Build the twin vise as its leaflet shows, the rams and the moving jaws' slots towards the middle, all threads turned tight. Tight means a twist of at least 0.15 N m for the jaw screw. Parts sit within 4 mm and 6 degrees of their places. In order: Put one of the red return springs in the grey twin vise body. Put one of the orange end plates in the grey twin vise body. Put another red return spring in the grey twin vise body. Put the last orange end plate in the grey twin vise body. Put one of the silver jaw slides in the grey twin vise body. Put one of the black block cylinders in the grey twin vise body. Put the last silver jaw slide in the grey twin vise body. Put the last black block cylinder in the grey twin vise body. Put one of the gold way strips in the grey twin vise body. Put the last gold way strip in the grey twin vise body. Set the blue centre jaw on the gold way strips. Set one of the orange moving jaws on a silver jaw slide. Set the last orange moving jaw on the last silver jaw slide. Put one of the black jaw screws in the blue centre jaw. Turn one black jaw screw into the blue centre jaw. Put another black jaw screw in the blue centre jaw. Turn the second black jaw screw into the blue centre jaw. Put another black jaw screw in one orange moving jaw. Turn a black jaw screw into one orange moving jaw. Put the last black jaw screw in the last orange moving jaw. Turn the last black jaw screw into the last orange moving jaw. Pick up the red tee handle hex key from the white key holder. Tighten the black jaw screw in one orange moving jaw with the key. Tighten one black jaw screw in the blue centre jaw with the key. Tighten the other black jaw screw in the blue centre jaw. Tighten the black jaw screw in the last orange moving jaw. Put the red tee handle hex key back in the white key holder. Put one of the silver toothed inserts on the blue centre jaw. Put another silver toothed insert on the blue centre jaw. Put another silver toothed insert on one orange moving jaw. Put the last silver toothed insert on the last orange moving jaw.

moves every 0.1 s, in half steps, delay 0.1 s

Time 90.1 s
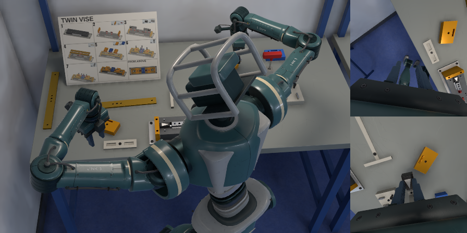C549 R555825611501600501515499599019e617772566 L422814494500600501562500578039e404757421

R486534425500556500500
R493542460498536501500
R498530484498518501500
hold
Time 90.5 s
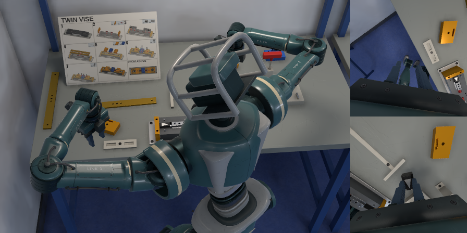C549 R552832597501600500549499587019e619774564 L422814494500600501562500578039e404757421

hold
hold
B500500499
B501502494
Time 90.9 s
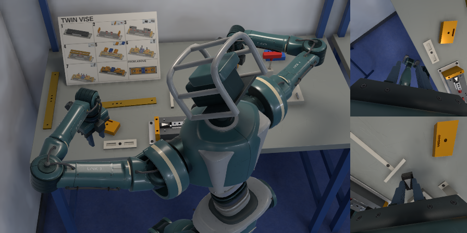C549 R552833597501600500550499587019e619774564 L422814494500600501563500578039e404757421

B502505484
B503509473
B504512462
B506515452
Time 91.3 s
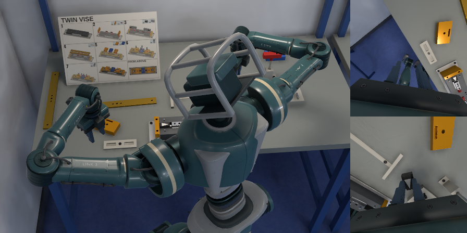C549 R559833594501600500556499583019e623774556 L421814501500600501568500573039e398757430

B508518443
B509520435
B509522430
B510523426
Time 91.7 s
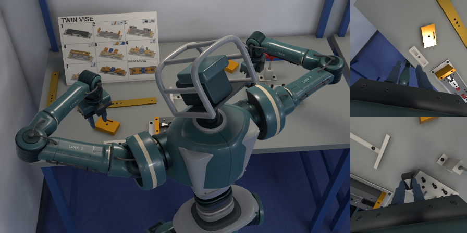C549 R574833584501600500571499570019e631774534 L422814518500600500581500559039e385757453

B511523423
B511524422
B510524423
B510523425
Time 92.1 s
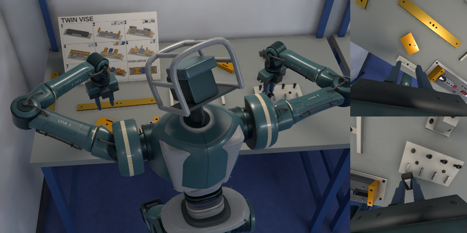C549 R591833568501600500586499552019e634774506 L427814540500600500592500538039e376757485

B510521430
B509519436
B507517443
B506515452
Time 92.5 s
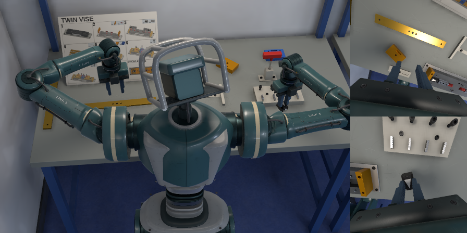C549 R602833552501600500594499534019e632774483 L436814556500600500598500519039e375757513

B505512462
B503509472
B502505484
hold
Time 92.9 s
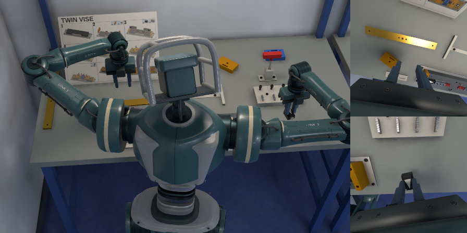C549 R605833544501600500597499525019e629774472 L440814563500600500599500510039e376757525

hold
hold
hold
hold
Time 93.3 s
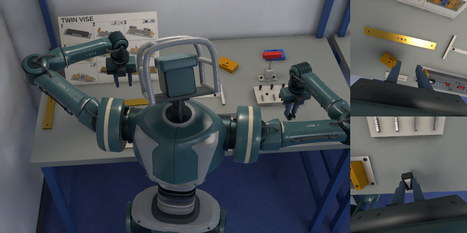C549 R605833544501600500597499526019e629774473 L440814563500600501599500511039e376757525

R473496499500520500500
R441494497500546500500
R421494499500568500500
R415494498502584499500
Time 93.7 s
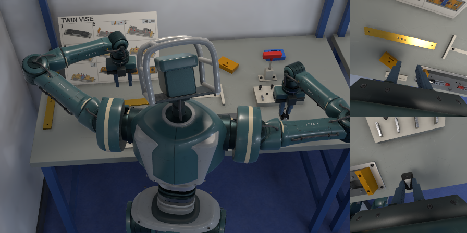C549 R595832543500600499600500495019e629773477 L440814563500600501599500511039e376757525

R416494496502592499500
R418494495500594500500e490480548
R420494497500596500500e487478553
R421494499500596500500e484478556
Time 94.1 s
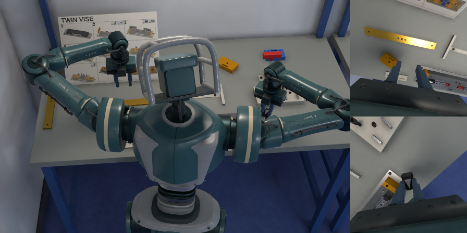C549 R577831543500600500573500432019e627769487 L440814563500600501599500511039e376757525

R417494498500594500500
R415496498500590500500
R427506497500574500500
R445514496500552500500
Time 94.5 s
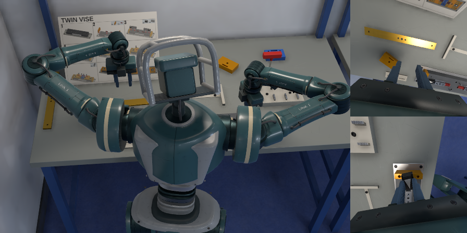C549 R559831542500600500519500402019e621765501 L440814563500600501599500511039e376757525

R470514498500528500500
R492508500
R500504500501502502500
hold
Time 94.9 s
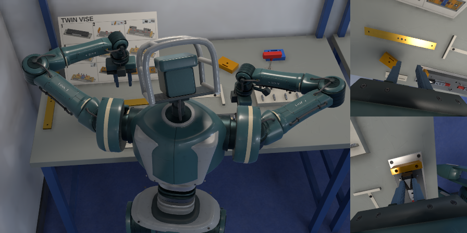C549 R555834542500600500506500400019e620766505 L440814563500600501599500511039e376757525

hold
hold
R500498500501500498500
R498500501
R496504501
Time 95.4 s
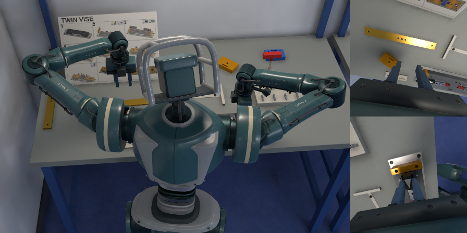C549 R555834542500600500506500400019e620766505 L440814563500600501599500511039e376757525

R498508501
R500510500502498499500
R500510500
R500510500500500500500
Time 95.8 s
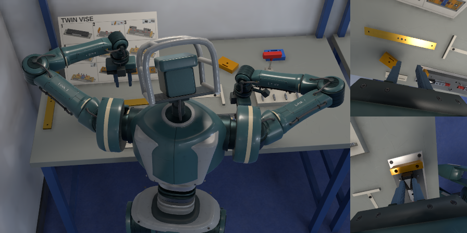C549 R555836542501600501507501400019e619767506 L440814563500600501599500511039e376757525

R500510500
R500510500
R500510500
R500510500e499496502
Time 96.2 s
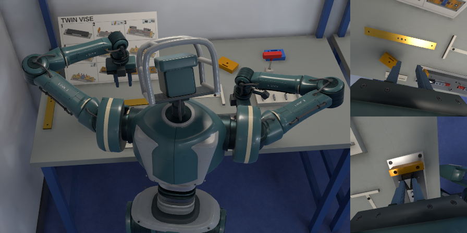C549 R555839542501600501507501400019e619768506 L440814563500600501599500511039e376757525

R500510500
R500508500
R500510500
R500510500
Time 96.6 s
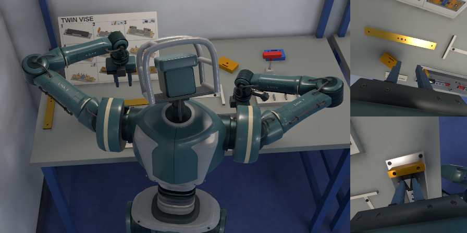C549 R555841542501600501507501400019e619768507 L440814563500600501599500511039e376757525

R500510500
R500506500
hold
hold
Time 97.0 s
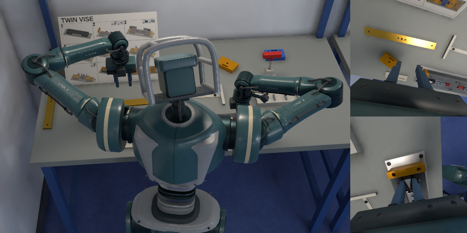C549 R555842542500600501507501400019e619768507 L440814563500600501599500511039e376757525

R500502500500500500510 L475510507500482500509
R500500500500500500505 L445518513500460500500
R500498500 L420526518500436500500
R500490500 L408532521500418500500
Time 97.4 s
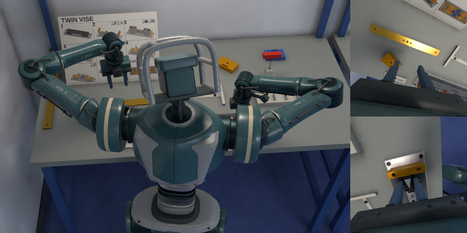C549 R555842542500600501507501400024e619768507 L430818565500600501593500538048e371761519

R504468499 L406534521500410500500
R512448499499498498500 L410530520500408500500
R541434497500492500500 L416528519500406500500
R573430493498488501500 L420528518500406500500
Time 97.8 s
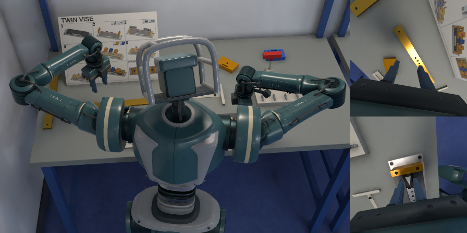C549 R559832542501600501509501400024e622766501 L411825570500600500547500588048e366768510

R592436489498486501500 L424526517500408500500e491510475
R598440488498484501500 L424526518501408502500
R599442490498484501500 L424526518500406500500
R594450489498486499500 L424528517500406500500
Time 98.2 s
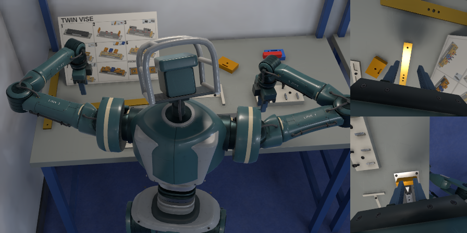C549 R580818539499600501520501402024e628768481 L394831573500600500478500598048e364771506

R578468491498490499500 L422526519500406500500
R556488493498494499500 L420526518500406500500
R531500498 L418528518501408502500
R510502499 L414530519502408501500
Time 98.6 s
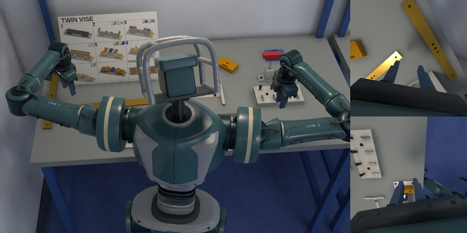C549 R592814538500600500526500403024e629771473 L377837577500600499420500560048e364773505

R502500499 L409532523502408499500
L408534521502414499500
L428538517501434502500
L453536511501456502500
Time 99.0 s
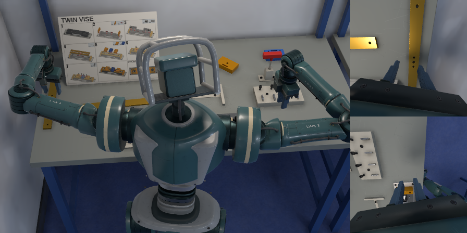C549 R592814538500600499525499403024e629771473 L358844581500600500400500502048e365773509

L477522506501478502500
L492506502500492500500
hold
hold
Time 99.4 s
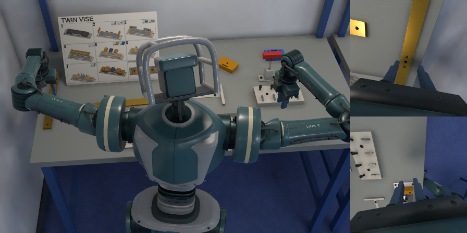C549 R592814538500600499525499403024e629771473 L355847582500600500400500491048e366774511

L504508501
L506514500
L507516502501502502500
L507516502
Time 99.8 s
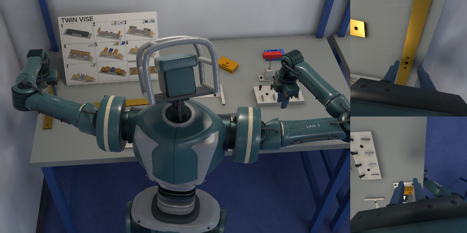C549 R592814538500600499525499403024e629771473 L356849582499600500400499492048e366774511

L507516502
L506516500500502500500
L504516499
L502514499
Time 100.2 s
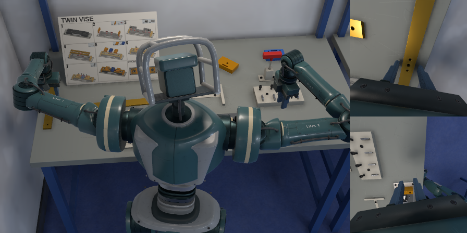C549 R592814538500600499525499403024e629771473 L357853582499600500400499493048e366775512

L501510502
L500508500
L500506500
hold
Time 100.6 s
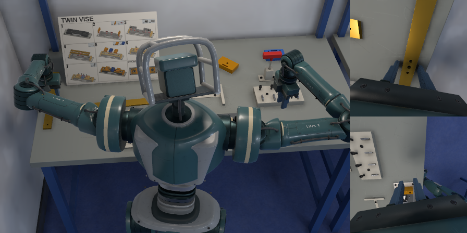C549 R592814538500600499525499403024e629771473 L358855582499600500400499493048e366775513

hold
hold
L500500500500500500475
hold
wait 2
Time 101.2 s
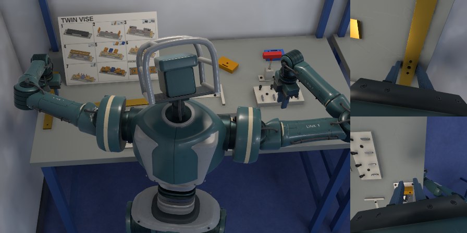C549 R592814538500600499525499403024e629771473 L357855582499600500400499493034e366775513

L500500500
hold
L498486494
L495460483
L490438455
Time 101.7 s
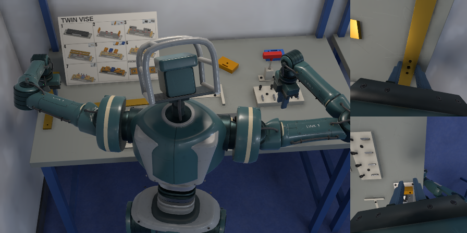C549 R592814538500600499525499403024e629771473 L357854581499600499400499493034e365775510

L484434419
L499448397
L535464399
L576474421499500498500e496534418
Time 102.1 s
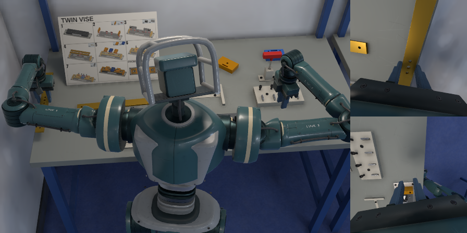C549 R592814538500600499525499403024e629771473 L356842564499600500400499493034e360779487

L606480446e500524454
L622484467e501512481
L628486476
L630488483
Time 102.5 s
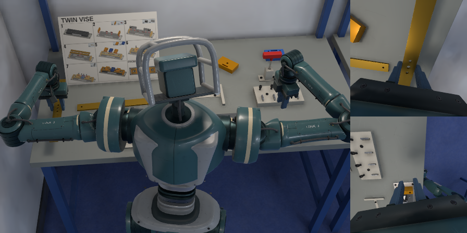C549 R592814538500600499525499403024e629771473 L379839553499600501400499493034e360782481

L631490487
L632490491
L631490494499504498500
L631492494499518498500
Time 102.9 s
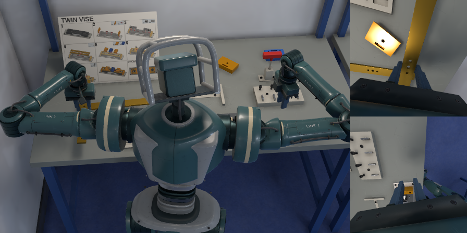C549 R592814538500600499525499403024e629771473 L406838551498600501400498493034e361777494

L632492491498536499500
L632490491498552499500e548454624
L630490492499562498500e563450624
L628490492499568498500e579454622
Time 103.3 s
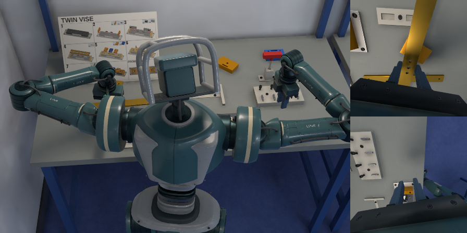C549 R592814538500600499525499403024e629771473 L434836549499600500403499522034e370768520

L626492491499568498500e589466615
L625492493499568498500e601470605
L626492493499568498500e613476596
L630492492499566498500e622484585
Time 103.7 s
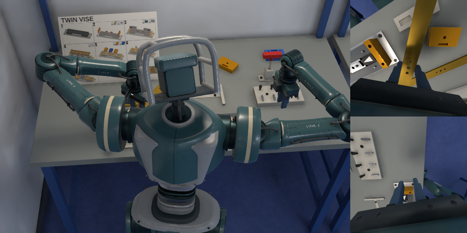C549 R592814538500600499525499403024e629771473 L460835548499600500426499567034e392761543

L630492492499564498500e627488571
L632492491499560498500e632494558
L632490489501552498500e632496543
L632490489501544498500e631504531
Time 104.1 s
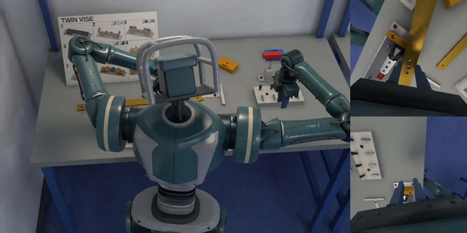C549 R592814538500600499525499403024e629771473 L487834547499600500464499593034e420760556

L630492492499538498500e629508519
L614500492499530498500e608508508
L585510492499520498500e579512501
L552512494499510498500
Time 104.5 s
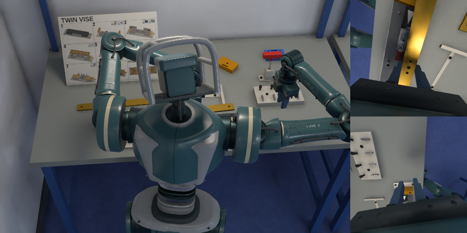C549 R592814538500600499525499403024e629772473 L512835546499600501489499599034e443762558

L524508498499504498500
L508504498
hold
R500500500
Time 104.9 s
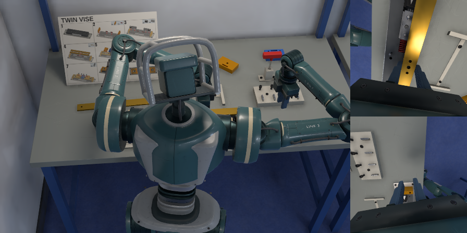C549 R592814538500600499525499403024e629772473 L516837545500600500492500600034e446763558

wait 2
L502496501
L503498503499502498500
L503500503
L501504502
